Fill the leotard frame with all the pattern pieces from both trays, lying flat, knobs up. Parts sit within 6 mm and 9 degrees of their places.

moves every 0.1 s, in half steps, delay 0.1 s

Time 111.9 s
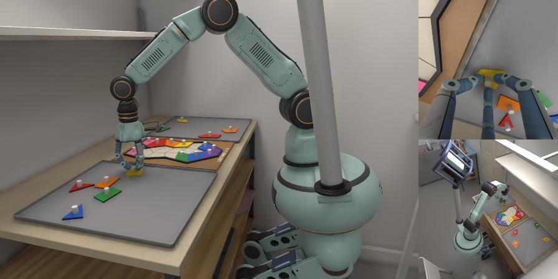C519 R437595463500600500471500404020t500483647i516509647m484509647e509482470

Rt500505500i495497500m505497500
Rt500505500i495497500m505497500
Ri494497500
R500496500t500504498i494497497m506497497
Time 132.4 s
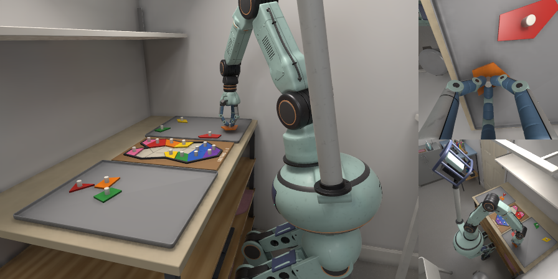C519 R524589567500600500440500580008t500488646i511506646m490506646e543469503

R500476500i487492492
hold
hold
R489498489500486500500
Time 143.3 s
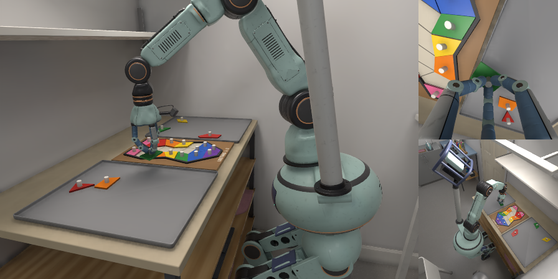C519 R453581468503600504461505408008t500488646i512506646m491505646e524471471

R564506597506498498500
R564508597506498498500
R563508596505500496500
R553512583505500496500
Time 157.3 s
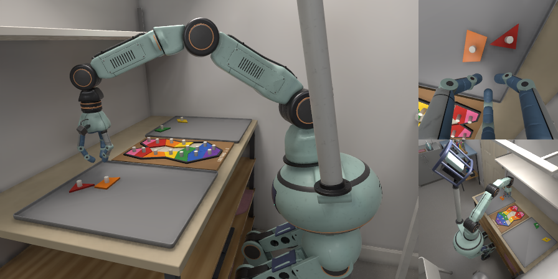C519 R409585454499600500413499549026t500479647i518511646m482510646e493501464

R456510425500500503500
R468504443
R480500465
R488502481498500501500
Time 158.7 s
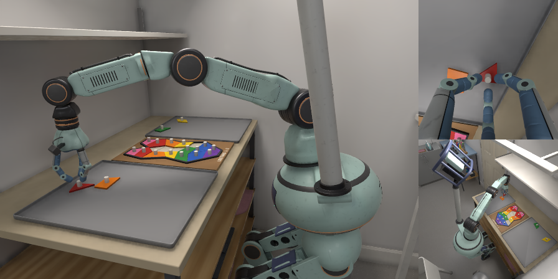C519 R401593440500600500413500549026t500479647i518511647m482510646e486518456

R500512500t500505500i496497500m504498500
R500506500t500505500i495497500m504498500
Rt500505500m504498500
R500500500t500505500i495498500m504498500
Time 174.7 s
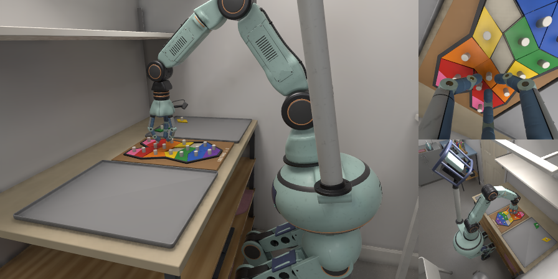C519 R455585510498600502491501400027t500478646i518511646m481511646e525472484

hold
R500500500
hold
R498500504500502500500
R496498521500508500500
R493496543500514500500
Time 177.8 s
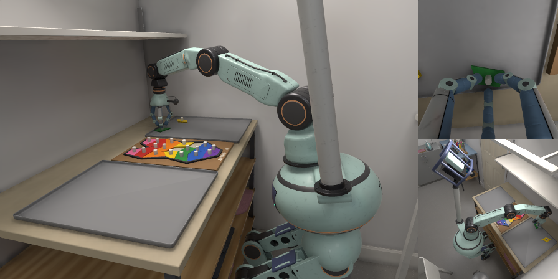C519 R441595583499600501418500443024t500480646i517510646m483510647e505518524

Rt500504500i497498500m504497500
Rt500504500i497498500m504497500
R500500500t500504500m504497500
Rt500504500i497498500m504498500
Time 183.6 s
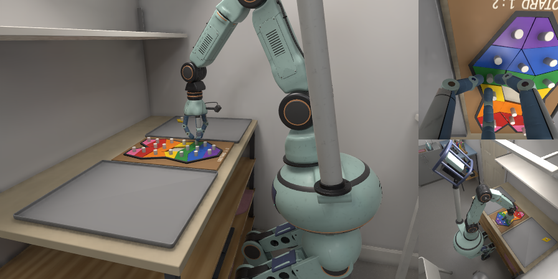C519 R487587519500600500428500431026t500480646i519511646m482510647e540465483

R500484500t500499500
hold
hold
hold
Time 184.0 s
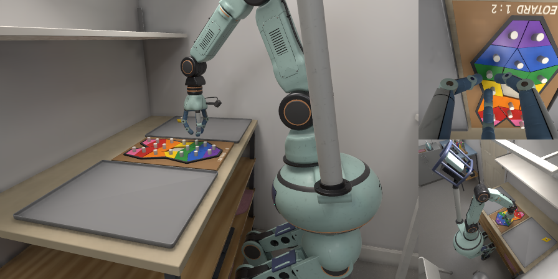C519 R487584518500600500428500431026t500479646i518511647m482511646e541464482

R494498522500502500500
R489496547501506502500
R482496575502508503500
R477494594505508503500
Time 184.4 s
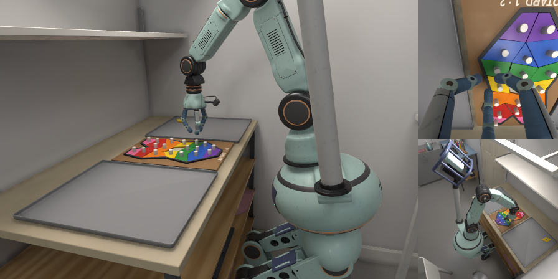C519 R484584528499600500425499434026t500479646i518511647m482511646e538466486

R475494604507510505500
R472494611507512505500
R474496612507512505500
R473498615507512505500
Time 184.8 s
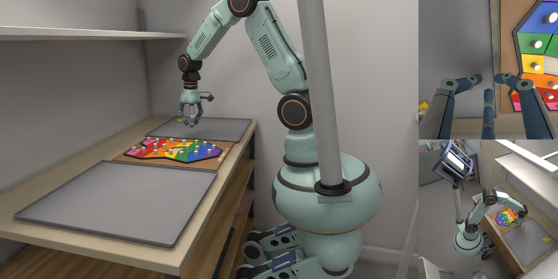C519 R479583552496600504420499440026t500479646i518511647m482511647e532472497

R473500615507510505500
R472500613507510505500
R472502613508512507500
R472506613508512507500
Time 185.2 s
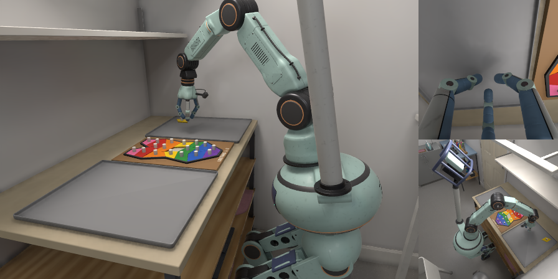C519 R473583578493599508415499447026t500479646i518511647m482511647e526482510

R474514612508512507500
R472518611505512506500
R472514611505510506500
R472510611508510507500
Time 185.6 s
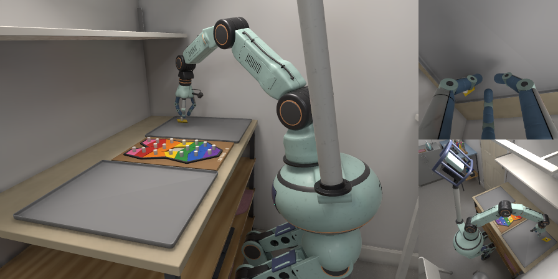C519 R468586599490599512411497454026t500479646i518511647m482511647e522493522

R477506594507510505500
R482502570504508505500
R489500544504504505500
R494500525
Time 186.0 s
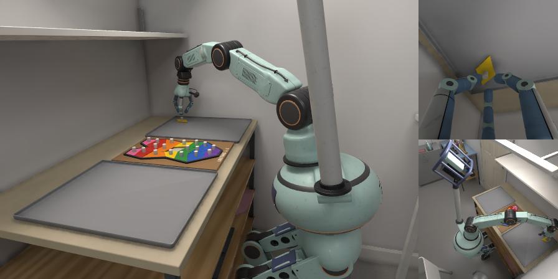C519 R463587619488598516409495459026t500479646i518511647m482511647e519516537

hold
hold
hold
hold
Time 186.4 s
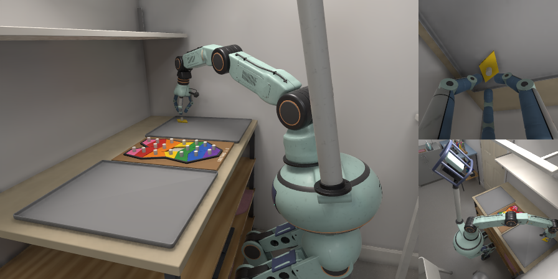C519 R463587620487598516409495459026t500479646i518511647m482511647e519517538

hold
R497520502501502502500
R497538505502502503500
R498540504
R500530500t500504500i495497500m504497500
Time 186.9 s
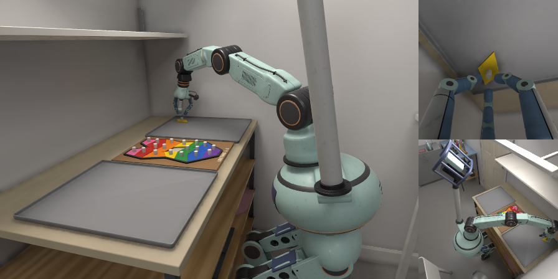C519 R462592620486597518408494460026t500479646i518511647m482511647e519518538

R500520500
R500512500t500504500i495497500m504497500
Rt500504500i495497500m504498500
Rt500504500i495497500m504498500
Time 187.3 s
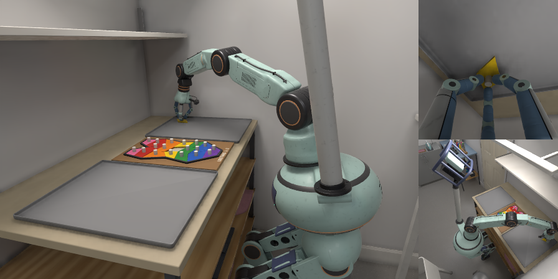C519 R462596620486597518409494460016t500483646i513508647m485508647e519519538

Rt500504500i495497500m504498500
Ri499499499m505497500
R500496500t500505497i492495495m507496496
R500488500t500511494i484491490m515492491
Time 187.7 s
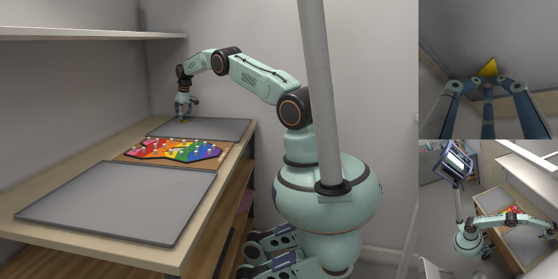C519 R462596620486597518409494460011t500486647i511506647m488507648e519519538

R500474500i484491490m514492490
R500462500i485492491m513492492
R500456500
R500458500
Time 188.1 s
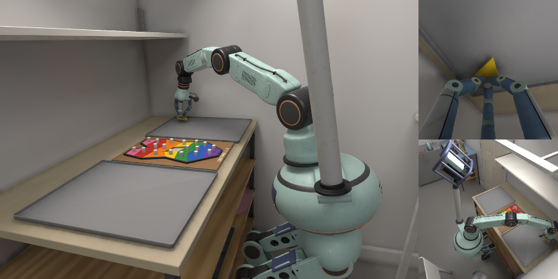C519 R462589620486597518408494460008t500487646i510505646m489506646e519517537

R500474500
hold
hold
hold
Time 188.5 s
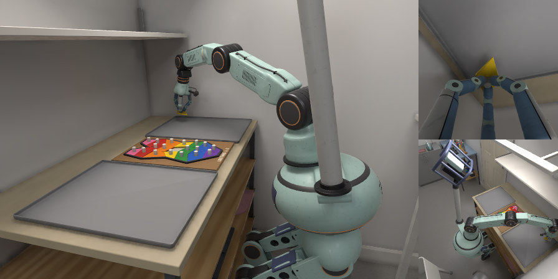C519 R462585620486597518408494460008t500487646i510505646m489506646e520516537

R501498479500510500500
R501494453497522500500
R502492425496534498500t500511494i485491491m513492492
R503498406496542498500t500513493i483490489m515491490
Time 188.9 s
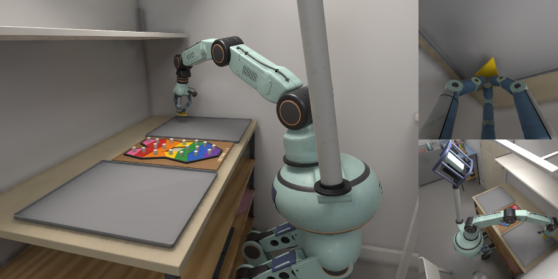C519 R463584611489598518403494475008t500487646i510505646m489506646e519505530

R504498395493548498500t500511494i485491491m513492492
R505494389493550498500t500513493i483490489m515491490
R504488388492552496500t500514493i481489488m517490489
R505484387492552496500t500515492i481488487m518489488
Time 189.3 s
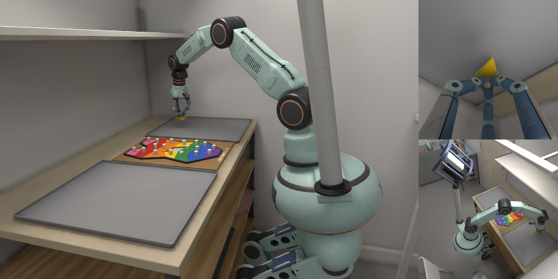C519 R464583587497598517401495512008t500487646i510505646m489506646e520490515

R504490388493552495500
R502496389492552493500
R502500389492552493500
R505502389492552493500
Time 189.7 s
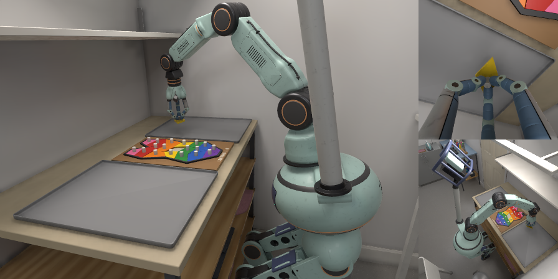C519 R465581565506599513411499546008t500487646i509505646m489506646e520483505

R505502389492552493500
R504504388492552493500
R502504389491550492500
R502506386493552491500
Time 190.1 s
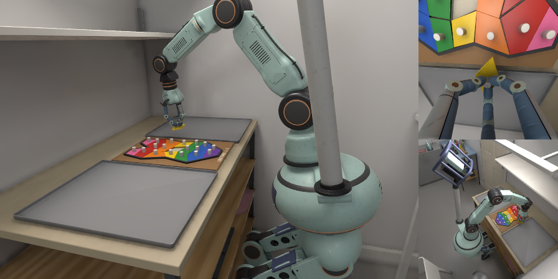C519 R466582537515599504439506579008t500487646i509505646m489506646e521477494

R502508389493552491500
R503510394493550491500
R502510409494542492500
R501512430495532494500
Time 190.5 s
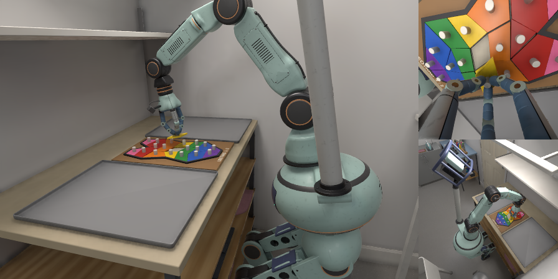C519 R467584514521598494472512595008t500487646i509505646m489506646e521475488

R501524456495522497500
R500532477496512498500
R499524493
R499512498
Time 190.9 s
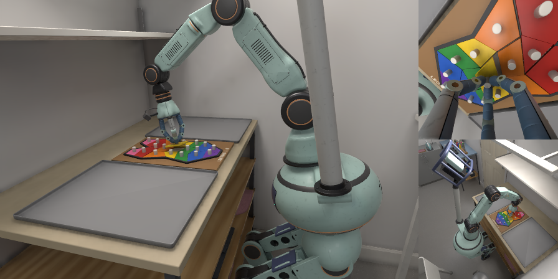C519 R467589507522597490482514597008t500487646i509505646m489506646e519477488

R500504500
hold
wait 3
R496504501502500499500
R493508501503500498500m517489489
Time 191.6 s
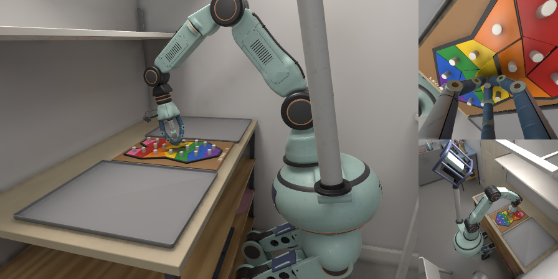C519 R467590507522597489482515597008t500487646i509505646m489506646e519477488

R494510499
R497510500
R498506504
R496502508
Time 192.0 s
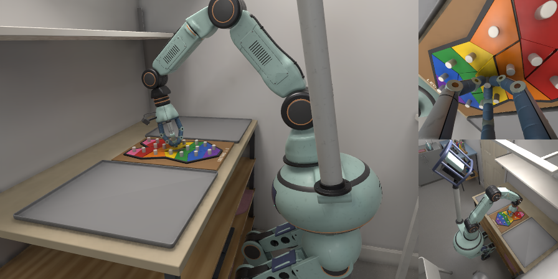C519 R466592507523597491483514598008t500487646i509505646m489506646e517479488

R497500505504500502500
R498502501508500504500
R502504499513500507500
R503506495519500511500t500511495i488491492m511492493
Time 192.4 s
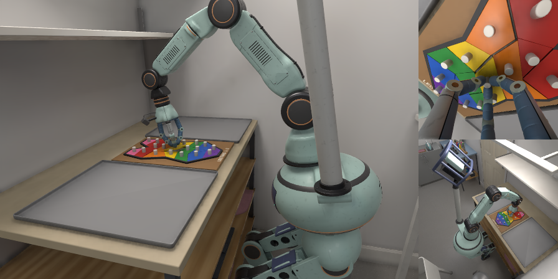C519 R465592508521598495482509598008t500487646i509505646m489505646e518478487

R503504495519500511500
R502504496516500508500t500509496i490493494m509494495
R502502499t500503498i496498498m504498498
Rt500499500i501501500m499501500
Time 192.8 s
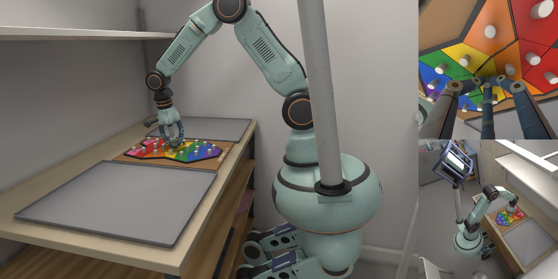C519 R466593508515599506482496598008t500486646i510505646m489505646e520475484

R500496500501500502500t500497500i503502500m498502500
R500492500t500496500i504502500m496502500
R502478499t500493500i508505500m494504500
R502464499t500495500
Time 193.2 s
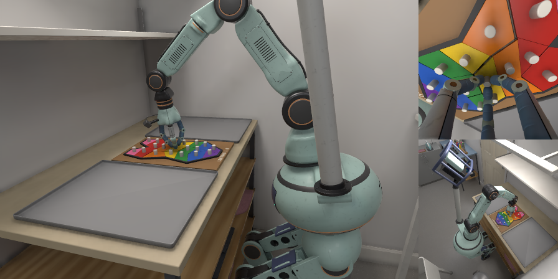C519 R466592508514599508482495598015t500483646i512507647m486507646e521474484

R502466499t500498500
R500474500i502501500
R498486501
hold
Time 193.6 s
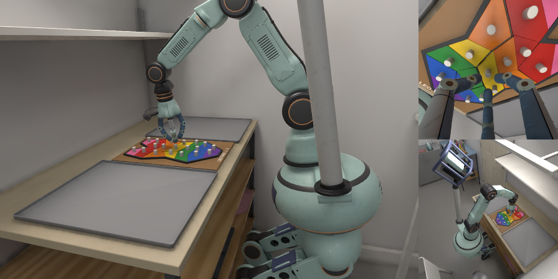C519 R466585508514599508482495598027t500478647i519511647m481510646e525472482

R500500500
hold
R500496500t500494500i505503500m495503500
R500480500t500482500i515509500m485509500
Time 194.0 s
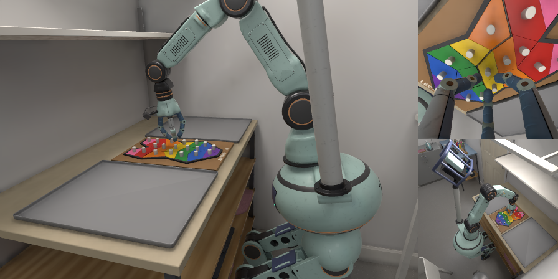C519 R466585508514599508482495598029t500477647i520511647m480511646e525472482

R500466500t500471500i525515500m475515500
R500468497498496501500t500465500i531518500m469518500
R501478494497492500500t500462500i534519500m466520500
R501478492497490500500t500468499i529517499m470517499
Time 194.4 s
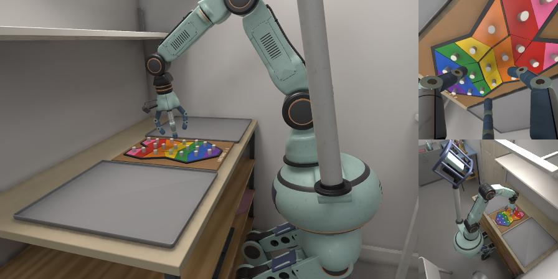C519 R466578507514599507479496598105t500437648i552530648m448530648e528470481

R499472488497488502500t500481500i519511499m481511499
R500468487497484502500t500493500
R502464486497482502500t500498500
R499464486495484504500
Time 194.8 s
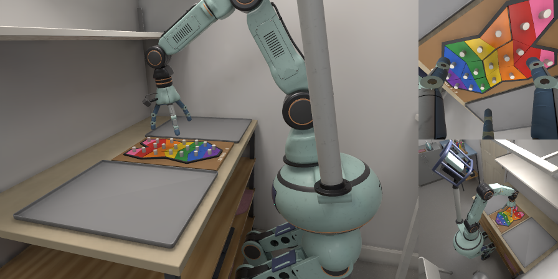C519 R466571504511599506468497595142t500419647i571541647m429541647e533467480

R499466486495484504500
R500466484497482502500
R500466484497482502500
R500466484495482504500
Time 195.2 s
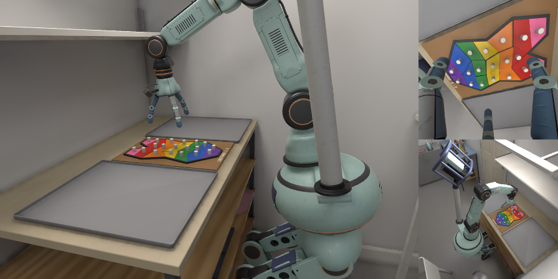C519 R465564501508600505456499590142t500418647i571541647m429541647e538465478

R500466484495482504500
R499466483495482504500
R499466483497480505500
R500466484497480505500
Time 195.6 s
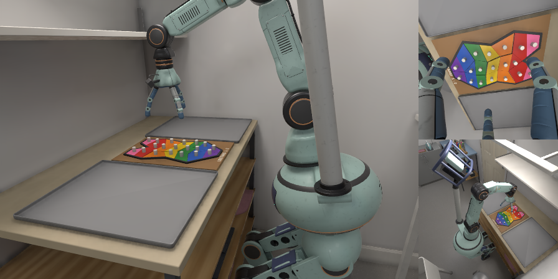C519 R465556497504600503443500582142t500418647i571541647m429541647e543463476

R500468484495482504500
R499474486495484504500
R500480490498488504500
R501486494500492503500
